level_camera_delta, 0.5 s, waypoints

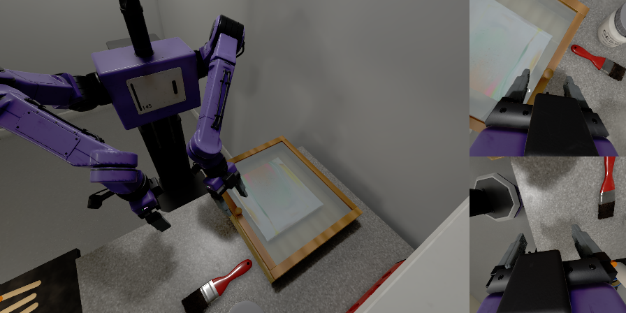R -189 543 251, 15 99 4, 52 -5 -85, 94. L 23 585 303, 42 84 -33, -62 0 -78, 70. Camera 714, 3 77 64, 100 -4 0

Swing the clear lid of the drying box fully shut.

R500500501500500500500 L496415557501500500524
